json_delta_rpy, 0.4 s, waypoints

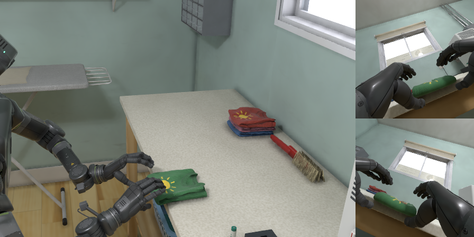R 498 -59 890, 85 42 -32, 35 0 94, 71, tips 15 4 125, 21 89 126, 4 89 125, -12 90 122, -28 91 108. L 497 52 890, 85 -42 -32, -35 0 -93, 71, tips 15 -4 124, 21 -89 126, 4 -90 125, -13 -90 122, -28 -90 109. Base. Camera 239 -1147 1638, 27 88 -40, 96 -28 3

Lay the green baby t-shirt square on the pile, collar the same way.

{"right": {"position": {"x": -0.1, "y": 0.4, "z": -8.3}, "rotation": {"roll": -0.1, "pitch": -2.8, "yaw": 0.5}, "grip": 0.74, "thumb": {"thumb_x": -0.4, "thumb_y": -0.7, "thumb_z": 0.3}, "index": {"index_x": 0.0, "index_y": 0.2, "index_z": 0.0}, "middle": {"middle_x": 0.1, "middle_y": 0.3, "middle_z": -0.6}, "ring": {"ring_x": 0.0, "ring_y": 0.1, "ring_z": 0.0}, "little": {"little_x": 0.1, "little_y": 0.0, "little_z": 0.0}}, "left": {"position": {"x": 0.3, "y": -0.1, "z": -8.1}, "rotation": {"roll": 0.0, "pitch": -2.8, "yaw": 0.0}, "thumb": {"thumb_x": 0.1, "thumb_y": 0.2, "thumb_z": -0.1}, "index": {"index_x": 0.0, "index_y": -0.2, "index_z": 0.0}, "middle": {"middle_x": 0.0, "middle_y": -0.1, "middle_z": 0.0}, "ring": {"ring_x": -0.1, "ring_y": -0.1, "ring_z": 0.0}, "little": {"little_x": -0.2, "little_y": -1.5, "little_z": -0.1}}, "base": {"forward": 0.1, "left": -0.1, "turn_left": 0.0}}
